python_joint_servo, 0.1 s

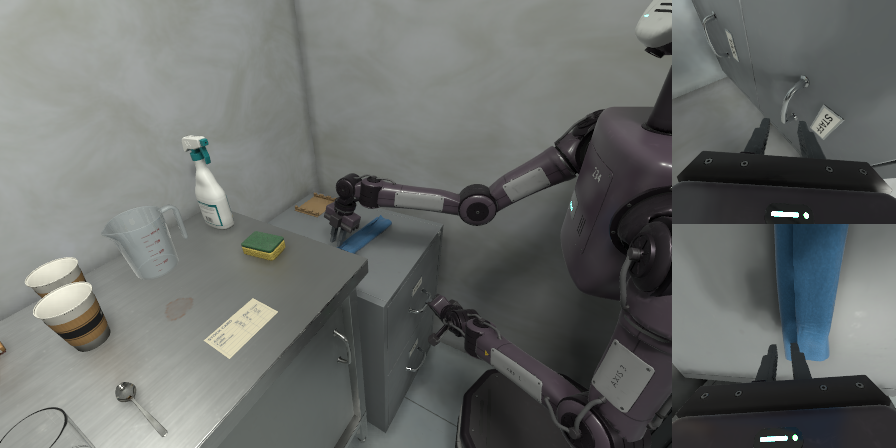R joints 49 -8 1 48 14 -81 -83, 724 -153 759, 26 9 -96, -93 29 -23, 18. L joints 1 12 -53 81 -8 -16 -54, 389 -134 565, 44 -68 -58, 69 -15 71, 40. Torso joints 616. Base. Camera 329 652 1401, 37 -76 -54, -92 -38 -9
right.servo_j([0.856, -0.137, 0.013, 0.843, 0.237, -1.422, -1.447])
right.gripper.move(0.018)
left.servo_j([0.020, 0.211, -0.926, 1.408, -0.133, -0.285, -0.935])
left.gripper.move(0.040)
torso.move(0.616)
base.move(0.000, 0.000, 0.000)

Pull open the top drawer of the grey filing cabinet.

right.servo_j([0.849, -0.125, -0.025, 0.886, 0.248, -1.456, -1.442])
